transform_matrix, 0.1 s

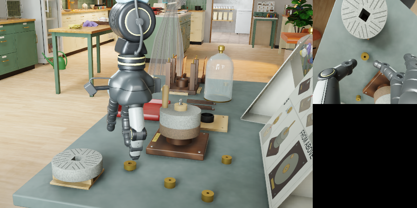R 564 -117 866, 0 0 -100, -24 97 0, 45, tips 0 -34 175, 30 112 167, 0 34 178, -30 112 167. Camera 588 -851 1190, 4 95 -30, 100 -4 2
matrix: -0.970 -0.244 -0.003 0.564 -0.244 0.970 -0.004 -0.117 0.003 -0.003 -1.000 0.866; gripper: 0.045; thumb: 0.000 -0.034 0.175; index: 0.030 0.112 0.167; middle: 0.000 0.034 0.178; ring: -0.030 0.112 0.167

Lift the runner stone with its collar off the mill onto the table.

matrix: -0.994 -0.109 -0.005 0.565 -0.109 0.994 -0.003 -0.115 0.005 -0.003 -1.000 0.915; gripper: 0.048; thumb: 0.000 -0.037 0.176; index: 0.030 0.123 0.158; middle: 0.000 0.035 0.178; ring: -0.030 0.122 0.159
